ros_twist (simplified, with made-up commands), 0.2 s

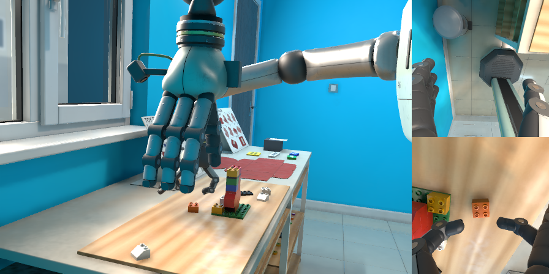R 634 -293 64, 1 0 -100, 93 37 0, 44, tips 0 -32 129, 23 100 132, 0 30 131, -23 102 129. L 395 290 279, 0 0 -100, 0 -100 0, 126, tips 0 76 145, 23 -74 147, 0 -74 147, -23 -74 147. Base. Camera 214 725 373, 36 -93 -12, -93 -36 5

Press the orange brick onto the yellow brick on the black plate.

right_twist: {linear: {x: -0.002, y: 0.002, z: -0.049}, angular: {x: 0.00, y: 0.00, z: 0.00}}
right_gripper: {position: 0.044}
right_thumb: {thumb_x: 0.000, thumb_y: 0.000, thumb_z: 0.000}
right_index: {index_x: 0.000, index_y: 0.000, index_z: 0.000}
right_middle: {middle_x: 0.000, middle_y: 0.000, middle_z: 0.000}
right_ring: {ring_x: 0.000, ring_y: 0.000, ring_z: 0.000}
left_twist: {linear: {x: 0.000, y: 0.000, z: 0.000}, angular: {x: 0.00, y: 0.00, z: 0.00}}
left_gripper: {position: 0.126}
left_thumb: {thumb_x: 0.000, thumb_y: 0.000, thumb_z: 0.000}
left_index: {index_x: 0.000, index_y: 0.000, index_z: 0.000}
left_middle: {middle_x: 0.000, middle_y: 0.000, middle_z: 0.000}
left_ring: {ring_x: 0.000, ring_y: 0.000, ring_z: 0.000}
cmd_vel: {linear: {x: 0.000, y: 0.000}, angular: {z: 0.00}}
